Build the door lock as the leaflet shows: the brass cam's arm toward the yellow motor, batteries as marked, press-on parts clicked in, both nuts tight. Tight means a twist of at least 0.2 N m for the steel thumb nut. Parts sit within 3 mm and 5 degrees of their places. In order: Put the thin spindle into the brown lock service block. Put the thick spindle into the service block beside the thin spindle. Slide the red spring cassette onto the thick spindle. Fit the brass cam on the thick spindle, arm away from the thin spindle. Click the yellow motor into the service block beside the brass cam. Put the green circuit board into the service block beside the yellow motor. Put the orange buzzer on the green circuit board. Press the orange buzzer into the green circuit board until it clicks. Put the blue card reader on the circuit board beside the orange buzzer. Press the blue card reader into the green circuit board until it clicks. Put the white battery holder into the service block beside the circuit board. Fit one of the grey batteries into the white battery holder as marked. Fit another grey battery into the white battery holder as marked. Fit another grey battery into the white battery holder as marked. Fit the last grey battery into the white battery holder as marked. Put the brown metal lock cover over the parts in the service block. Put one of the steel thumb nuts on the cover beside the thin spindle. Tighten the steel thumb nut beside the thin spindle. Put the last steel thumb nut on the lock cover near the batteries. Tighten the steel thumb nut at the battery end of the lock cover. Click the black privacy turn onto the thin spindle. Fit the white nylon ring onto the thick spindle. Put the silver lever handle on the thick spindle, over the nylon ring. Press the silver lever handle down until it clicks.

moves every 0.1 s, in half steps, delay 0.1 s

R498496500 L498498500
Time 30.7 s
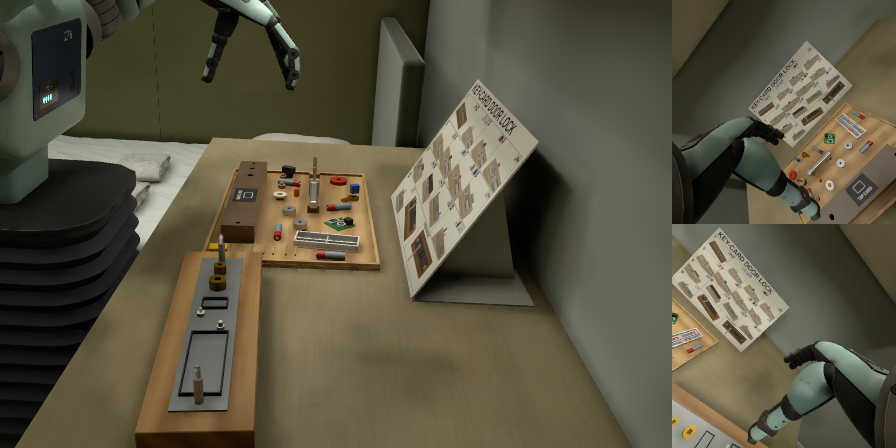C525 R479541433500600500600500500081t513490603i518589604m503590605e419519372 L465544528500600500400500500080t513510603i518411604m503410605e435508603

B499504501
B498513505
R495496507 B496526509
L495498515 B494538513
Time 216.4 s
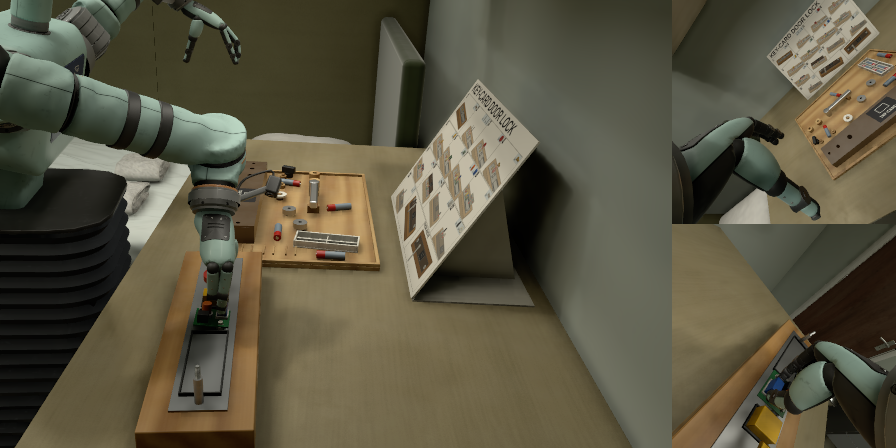C525 R472610416498600500510500401006t513526604i513552605m505537555e408539408 L440562575500600500401500488080t513510603i518411604m503410605e398515645

Rt500499500i500501500
Rt500499500i500502500
Rt500498500i500502500
Rt500498500i500503500
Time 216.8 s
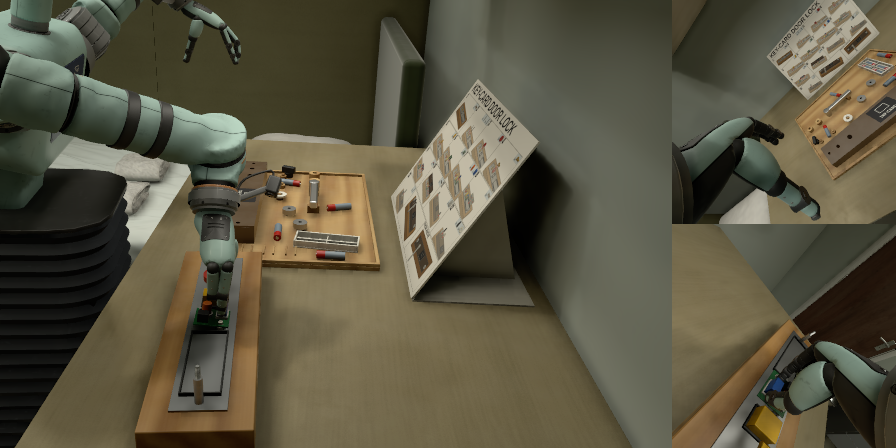C525 R472610416498600500510500401009t514524605i513554605m505537555e408539408 L440562575500600500401500488080t513510603i518411604m503410605e398515645

Rt500497500
Ri500503500m500500502
Rt499498500
Rm500500505
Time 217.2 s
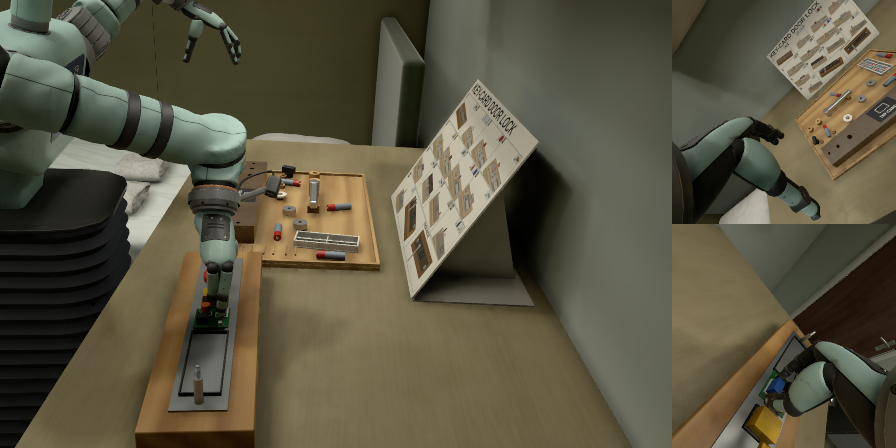C525 R472610416498600500510500401013t514521605i513557605m505537556e408539408 L440562575500600500401500488080t513510603i518411604m503410605e398515645

R498490501m500500505
R498476501m500500502
R496470501m500500502
R496474501m500500502
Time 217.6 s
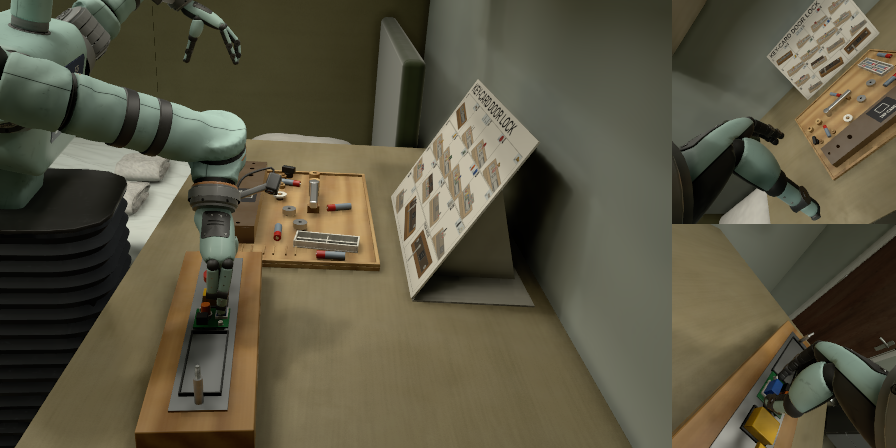C525 R472607416498600500510500401014t513521605i513558606m505537560e407538408 L440562575500600500401500488080t513510603i518411604m503410605e398515645

R498482501
hold
hold
hold
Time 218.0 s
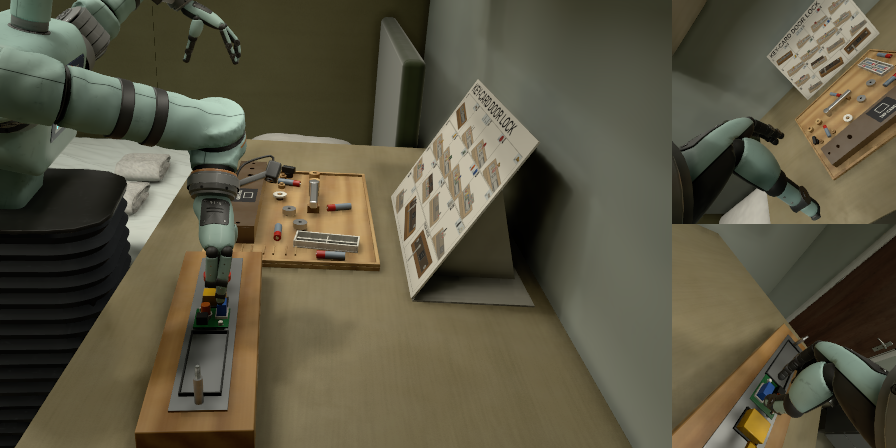C525 R472605416498600500510500401014t513521605i513558606m505536562e406538407 L440562575500600500401500488080t513510603i518411604m503410605e398515645

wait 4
Rt500505500i500494500
hold
Rt500505500i500494500
Rt500505500i501494500
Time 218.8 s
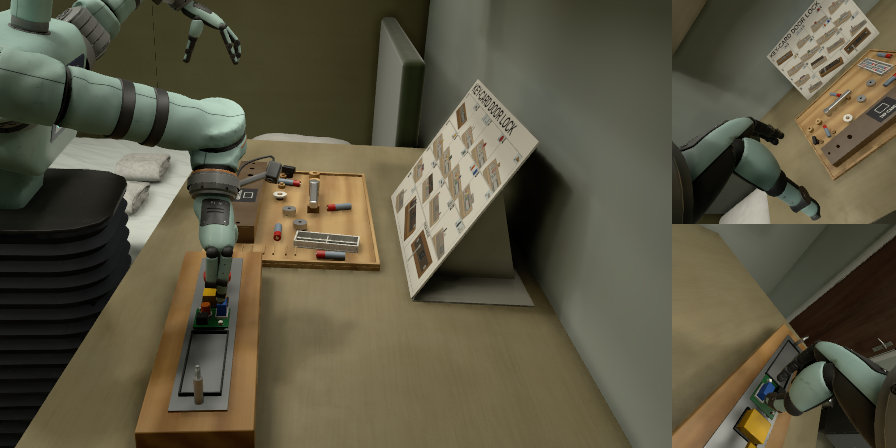C525 R472605416498600500510500401008t513525605i513553606m506536562e406538407 L440562575500600500401500488080t513510603i518411604m503410605e398515645

Rt500504500i501494500
Rt500504500i501494500
Rt500505500i501494500
Ri500495499
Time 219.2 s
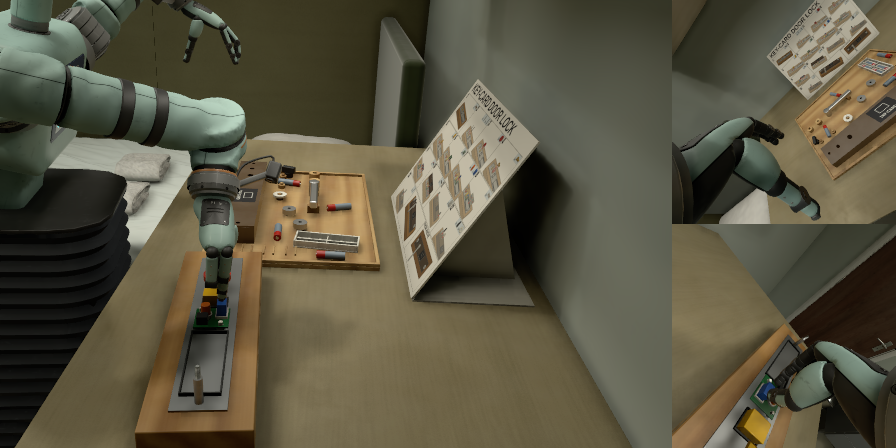C525 R472605416498600500510500401000t513529605i514547606m505536562e406538407 L440562575500600500401500488080t513510603i518411604m503410605e398515645

Rt499505500i500496499
Rt500505500
R496498501t500503499i501497499
R497504503501500497500t501512495i502487495m500500499
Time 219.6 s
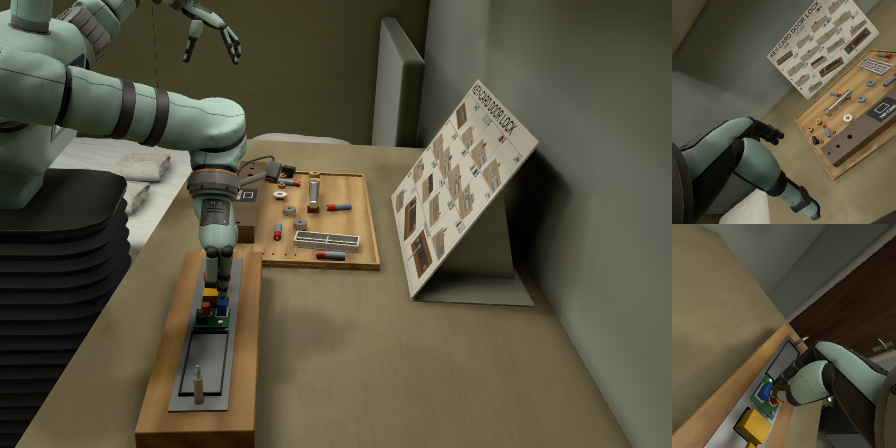C525 R472605416498600500510500401000t513534605i514544606m505536562e406538407 L440562575500600500401500488080t513510603i518411604m503410605e398515645

R497508503501500496500t500505498i501494498m500500497
R496510501
R496512501m500500497
R498512501t501504499i501496499m500500498
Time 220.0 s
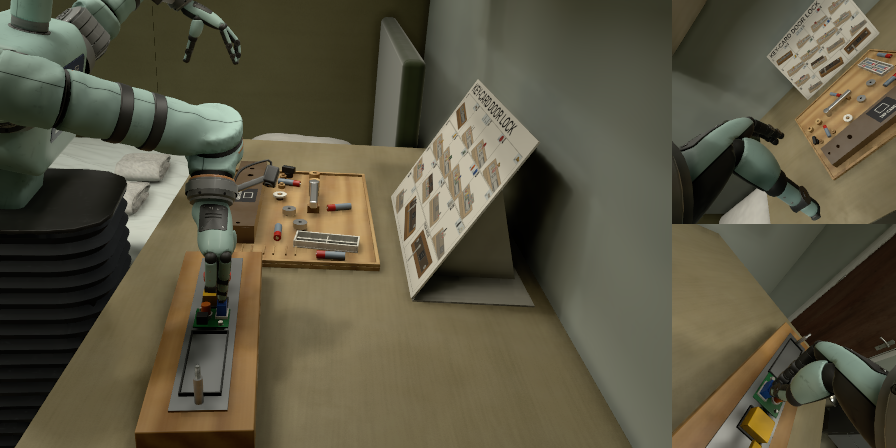C525 R472607416500600500510500401000t512533605i514542605m506537559e406538407 L440562575500600500401500488080t513510603i518411604m503410605e398515645

R496516501
R496522499t501504498m500500499
R497524499t501512496i501491496
Rt501511496i501493497
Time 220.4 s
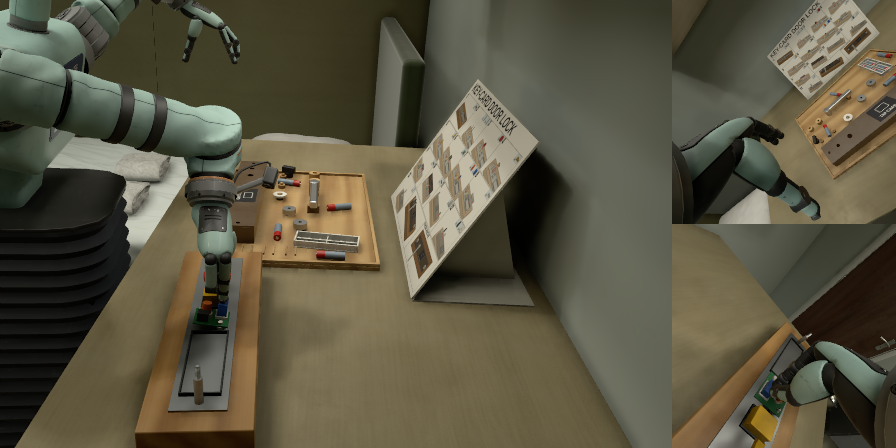C525 R472608416501600500510500401000t512532605i515541605m506537557e407539408 L440562575500600500401500488080t513510603i518411604m503410605e398515644

R497518499t502515495i502489495
R496508499t502516494i502487494
R496492499t502517494i502486494m500500499
R497470499t503517493i502485493
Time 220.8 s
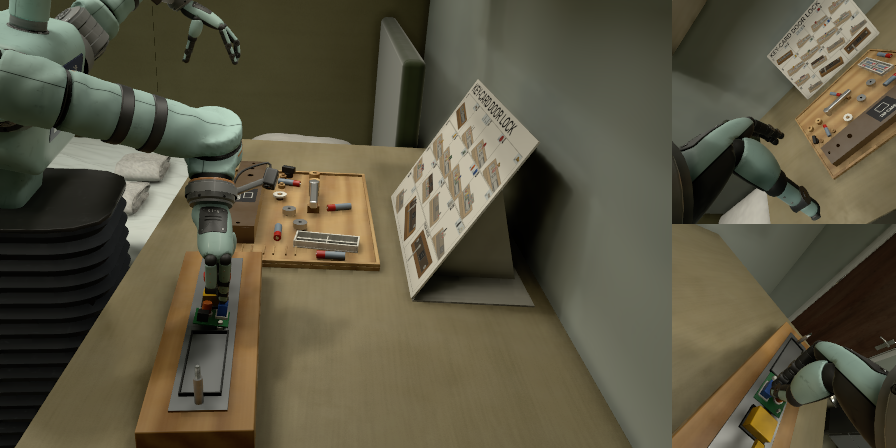C525 R472607416500600500510500401000t511535604i516541605m506537557e407539407 L440562575500600500401500488080t513510603i518411604m503410605e398515645

R498460501t503517493i501483492
Rt503513496i501488495
R494490502t504511496i501489495
Rt504503500i499500500m500500501
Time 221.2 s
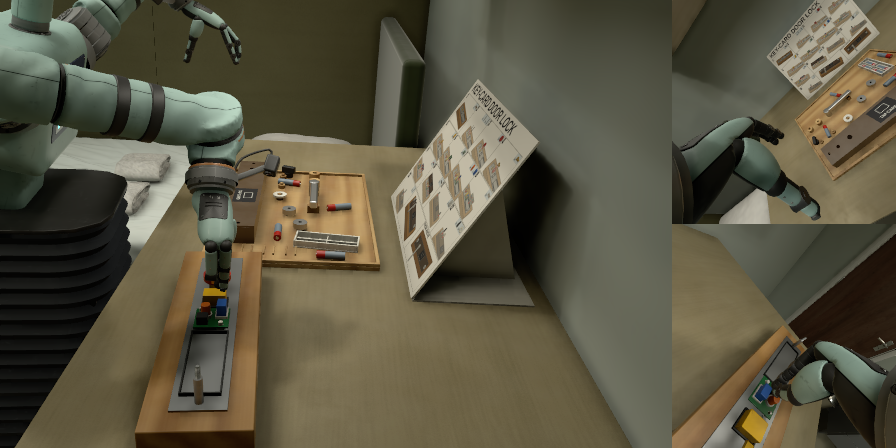C525 R472602416500600500510500401000t509536604i516539605m506537556e405538407 L440562575500600500401500488080t513510603i518411604m503410605e398515645

Rt503500500i496504501m500500503
Rt503499501i496506502m500500504
Ri498503501m500500504
R498496501
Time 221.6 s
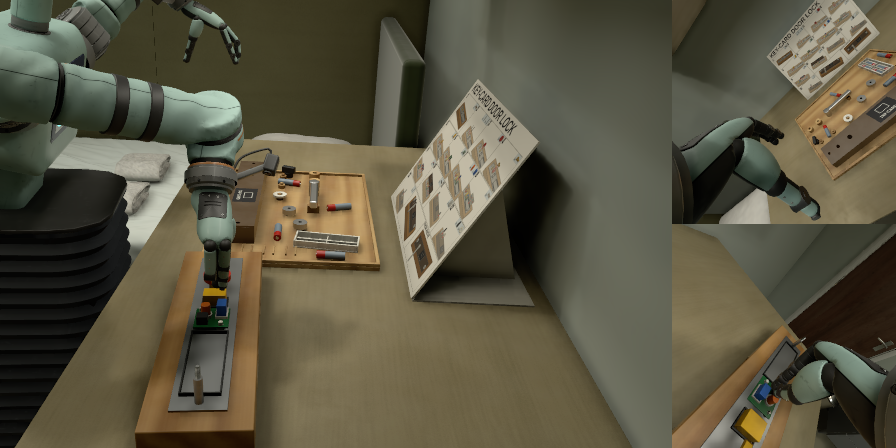C525 R472603416500600500510500401000t508536604i515540605m506536560e405538407 L440562575500600500401500488080t513510603i518411604m503410605e398515645

Rt504502500i500501500
R498498501
Rt505503499i501499500
Rt505503499i501498500m500500498
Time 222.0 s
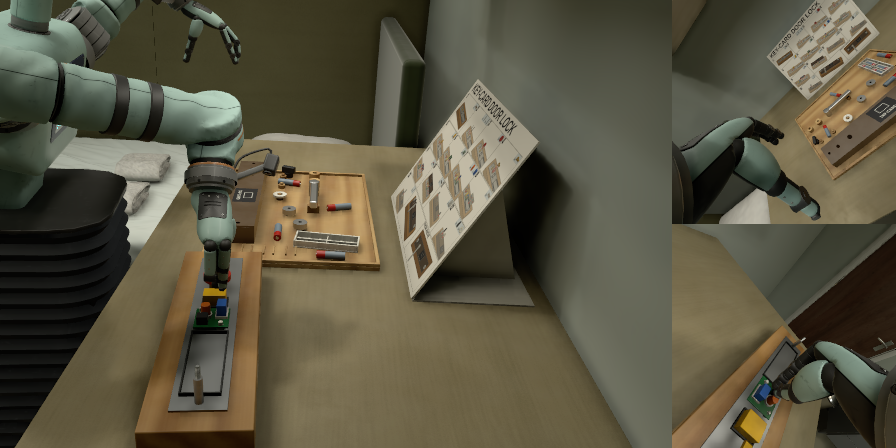C525 R472603416500600500510500401000t507537604i515541605m506536561e405538407 L440562575500600500401500488080t513510603i518411604m503410605e398515645

hold
Rt504502499m500500497
hold
Ri501500499
Ri501500500m500500499
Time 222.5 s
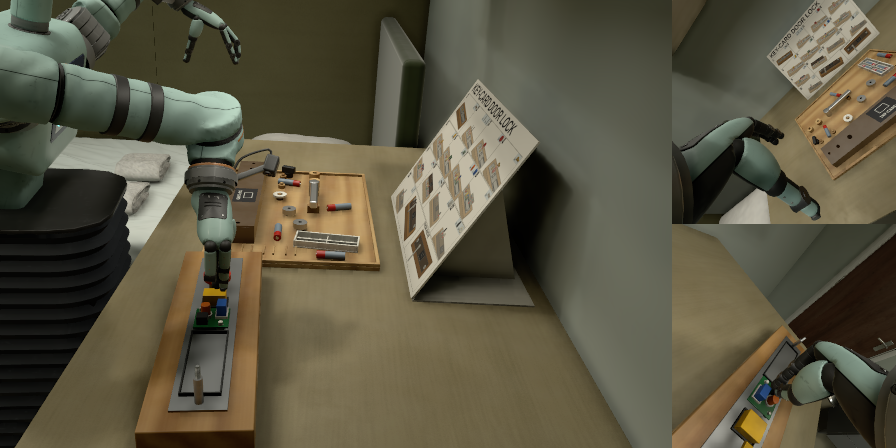C525 R472603416500600500510500401000t508537603i516540605m506537558e405538407 L440562575500600500401500488080t513510603i518411604m503410605e398515645

Rt503501499
Rt502497501i500503501m500500502
Rt500484503i500520504m499499515
Rt502468504i503537503m498518539
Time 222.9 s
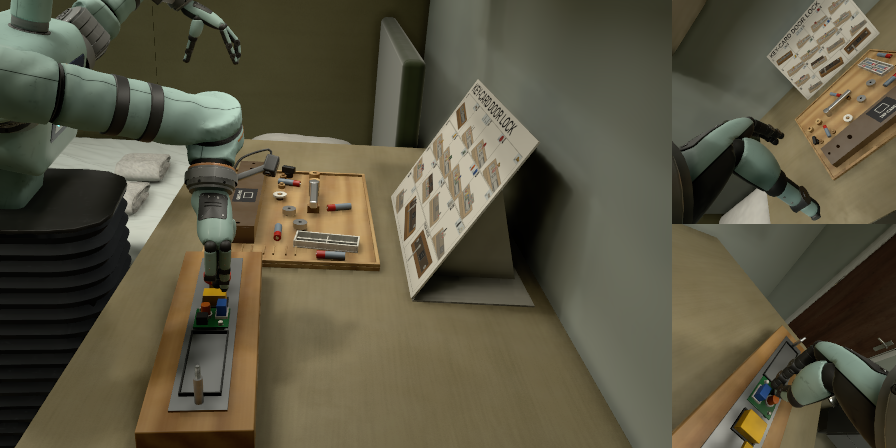C525 R472603416500600500510500401000t509533604i517546606m505535562e405538407 L440562575500600500401500488080t513510603i518411604m503410605e398515645

Rt503460501i504544498m499539544
Rt503468498m501547529
Rt502479496
Rm501518500
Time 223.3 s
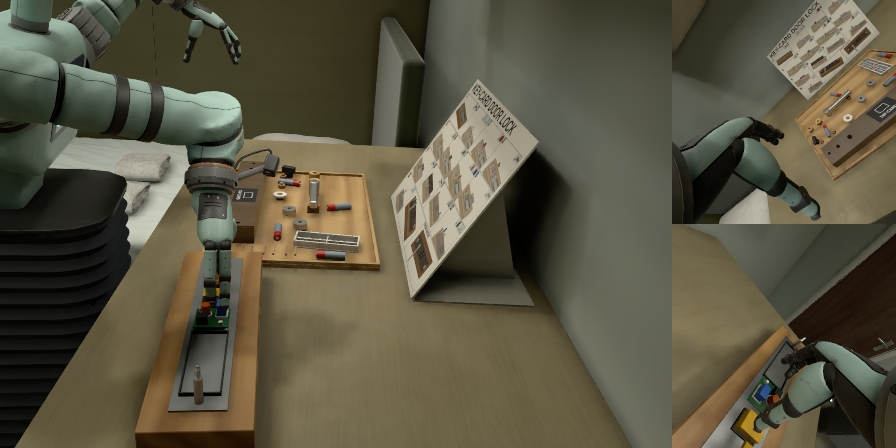C525 R472603416500600500510500401077t512493604i521587605m505579606e405538407 L440562575500600500401500488080t513510603i518411604m503410605e398515645

Rm500511499
hold
R499494504t501502501i500498501m500497500
R506486519t501508502i499492501m500489500
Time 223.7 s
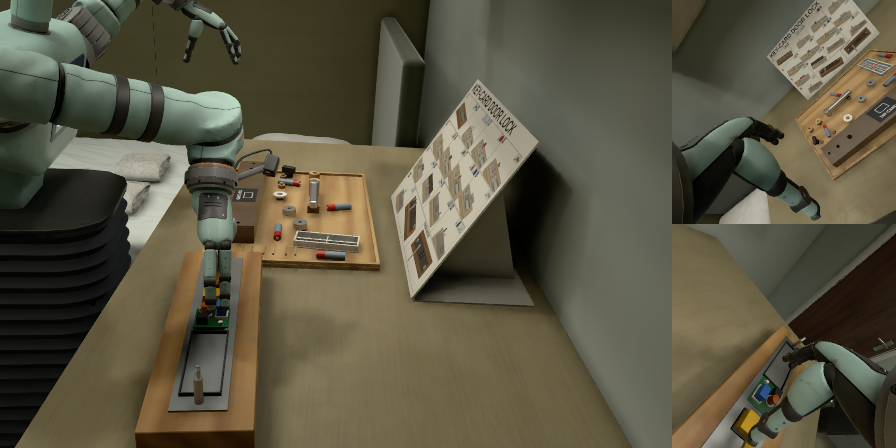C525 R472603416500600500510500401081t512489603i521588605m505588605e405538407 L440562575500600500401500488080t513510603i518411604m503410605e398515645

R513478540500502500500t501512501i499488500m500488500
R528478571500504500500t500512501i500489500m500488500e559480533
R538484597500506500500t500509500i500492499m500495500
R545498610500508500500t500506499i500495500m500496500
